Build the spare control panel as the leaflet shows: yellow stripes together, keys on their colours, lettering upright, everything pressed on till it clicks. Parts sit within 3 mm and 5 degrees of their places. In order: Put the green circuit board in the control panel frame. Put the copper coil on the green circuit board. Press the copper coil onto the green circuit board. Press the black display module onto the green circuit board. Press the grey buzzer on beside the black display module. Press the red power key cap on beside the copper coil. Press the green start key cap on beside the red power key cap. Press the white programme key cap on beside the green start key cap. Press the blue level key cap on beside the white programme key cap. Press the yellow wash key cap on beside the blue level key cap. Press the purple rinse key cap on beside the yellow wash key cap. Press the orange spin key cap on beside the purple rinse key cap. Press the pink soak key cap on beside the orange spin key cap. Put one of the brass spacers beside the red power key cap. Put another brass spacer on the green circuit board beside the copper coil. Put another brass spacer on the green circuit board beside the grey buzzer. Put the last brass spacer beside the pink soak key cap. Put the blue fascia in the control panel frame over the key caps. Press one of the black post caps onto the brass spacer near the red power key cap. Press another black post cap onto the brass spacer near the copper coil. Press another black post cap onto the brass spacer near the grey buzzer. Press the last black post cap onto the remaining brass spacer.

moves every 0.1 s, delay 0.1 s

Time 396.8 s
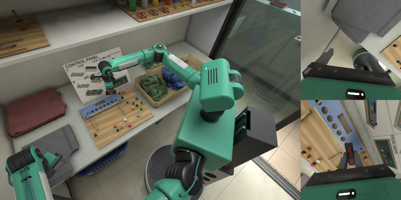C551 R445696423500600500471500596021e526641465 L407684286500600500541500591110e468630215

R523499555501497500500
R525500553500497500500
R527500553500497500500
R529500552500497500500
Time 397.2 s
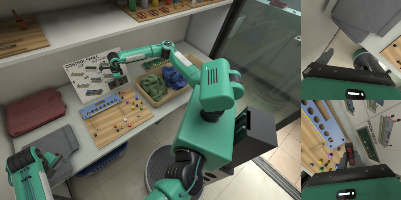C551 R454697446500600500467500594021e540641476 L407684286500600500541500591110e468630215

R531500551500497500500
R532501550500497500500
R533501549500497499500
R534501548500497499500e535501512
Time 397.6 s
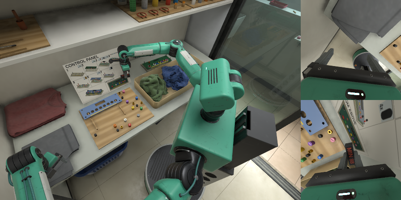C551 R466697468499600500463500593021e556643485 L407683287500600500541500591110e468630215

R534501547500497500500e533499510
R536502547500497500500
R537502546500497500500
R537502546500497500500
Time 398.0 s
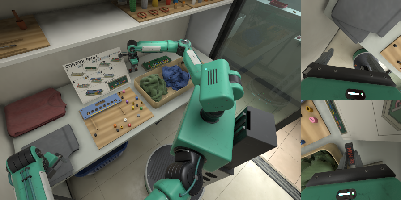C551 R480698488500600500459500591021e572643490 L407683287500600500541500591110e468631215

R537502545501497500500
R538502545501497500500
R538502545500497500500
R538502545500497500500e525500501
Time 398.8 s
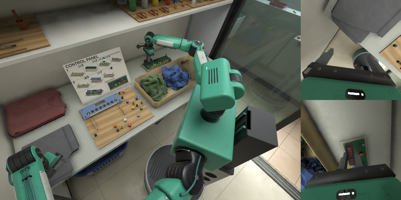C551 R511701526500600500451500587021e597646492 L407683287500600500541500591110e468630215

R537503544500497500500
R534509542500497500500
R531516537501497499500
R521520524
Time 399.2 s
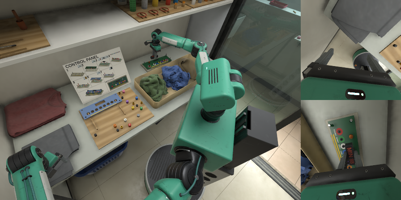C551 R524703542499600499447500585021e603647492 L407683287500600500541500591110e468630215

R510520511501499500500
R503512502
R501504499
hold
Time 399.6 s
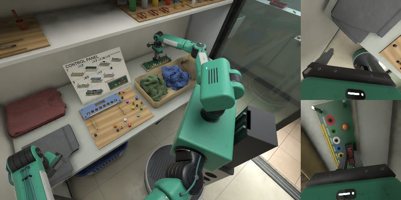C551 R529711549500600500446500584021e603649492 L407683287500600500541500591110e468630215

hold
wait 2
R499498498
hold
R499498498
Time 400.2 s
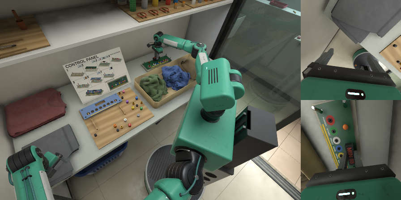C551 R529711549500600500446500584021e603649492 L407683287500600500541500591110e468630215

hold
hold
hold
R502502499
R502505499
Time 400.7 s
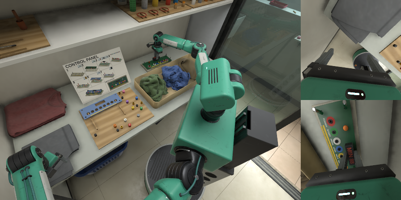C551 R529711549500600500446500584021e603649492 L407683287500600500541500591110e468630215

R502507499500499500500
R501506499
R501505499
R500505499
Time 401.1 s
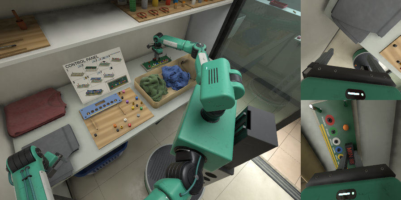C551 R529714549500600500445500583021e603650492 L407683287500600500541500591110e468630215

R501507499
R501507499e496499501
R501509499
R501511499
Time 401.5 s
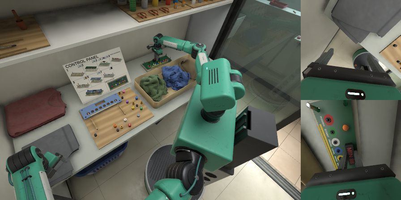C551 R529716549500600500445499583021e603650492 L407683286500600500541500591110e468630215

hold
hold
R501506499
R501502499
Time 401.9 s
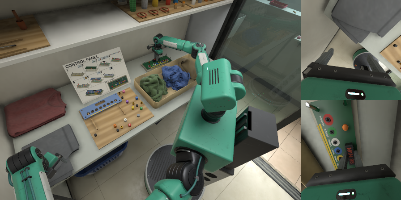C551 R529716549500600501445499583021e602650492 L407683286500600500541500591110e468630215

R501499499
R501497499
hold
hold
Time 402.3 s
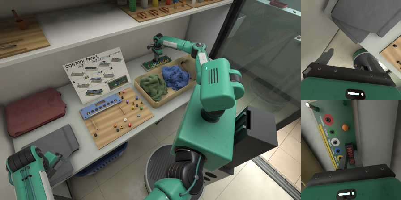C551 R529716549500600500445500583021e603650492 L407683287500600500541500591110e468630215

R500498499
R500500499500500500511
R500501498
hold
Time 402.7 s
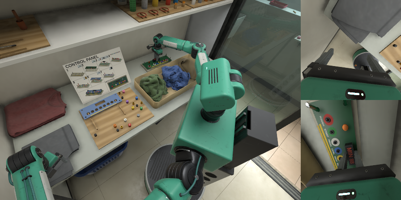C551 R529716549500600500445500583032e603650492 L407683287500600500541500591110e468630215

hold
R501497500
R501486500
R500473499
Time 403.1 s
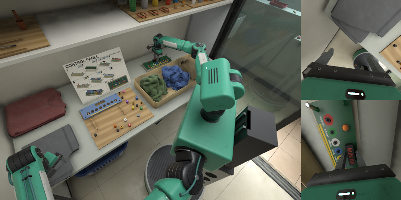C551 R529716549500600500445500583032e602650492 L407683287500600500541500591110e468630215

R498459495
R493452489
R483458477
R472471465
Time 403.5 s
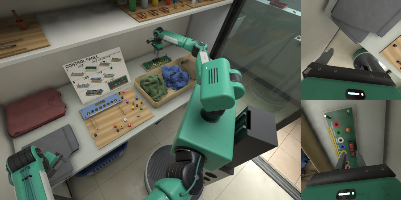C551 R527699546500600500445500583032e603647492 L407683287500600500541500591110e468630215

R466486457e486494501
R464494455e483494501
R464498454
R463499454
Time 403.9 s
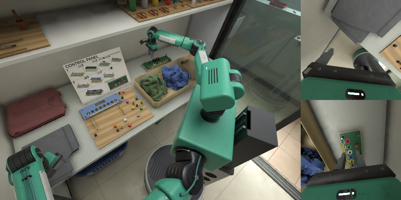C551 R513694529500600500445500583032e599644492 L407683287500600500541500591110e468630215

R463499454
R463499454
R464499453
R466499453e469497498
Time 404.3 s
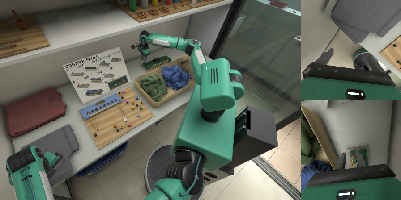C551 R497694510500600500445500583032e590644492 L407683287500600500541500591110e468630215

R467499453e469495496
R467499453e468494495
R469500451
R470498449
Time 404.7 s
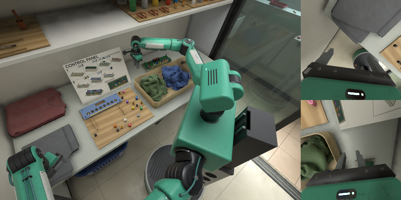C551 R483694490501600500445500583032e578642491 L407683287500600500541500591110e468631215

R474500448
R477499447
R482499445
R487500444
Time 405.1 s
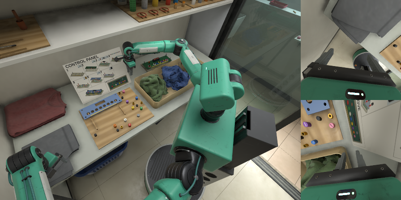C551 R473694471501600500445500583032e565641488 L407683287500600500541500591110e468630215

R494501443e476498491
R500504442e480498492
R507506443e483500493
R512508444e484500493
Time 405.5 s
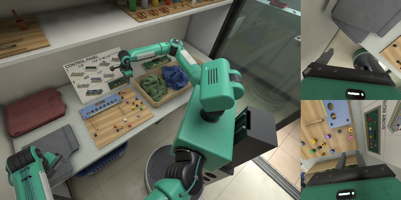C551 R470695444500600500445500583032e555640484 L407683287500600500541500591110e468630215

R517509446e486502494
R521510447
R524511447
R525512449
